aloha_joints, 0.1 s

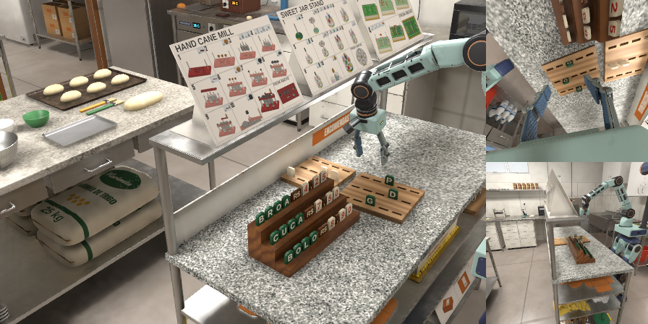R joints 6 25 7 97 -23 62 105, 525 -87 250, -1 -30 -95, 100 -4 0, 81. Torso joints 434. Base. Camera -136 1307 1046, 58 -66 -48, -76 -65 -4
[0.097, 0.437, 0.115, 1.685, -0.402, 1.074, 1.825, 0.58, 0.434, 0.000, 0.000, 0.000]

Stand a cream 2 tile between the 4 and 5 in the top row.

done
